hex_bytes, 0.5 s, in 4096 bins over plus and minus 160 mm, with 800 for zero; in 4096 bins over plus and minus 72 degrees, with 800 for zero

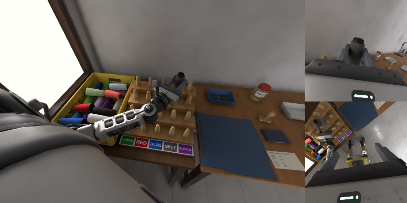R 260 14 176, 0 100 0, 83 0 -56, 110. L 119 330 425, 62 -14 77, 78 0 -63, 40. Base. Head 34 48. Camera 584, 0 74 67, 100 0 0

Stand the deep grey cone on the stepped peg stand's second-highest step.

80080080080080080000054E8017A0800800800B7D800800800800800
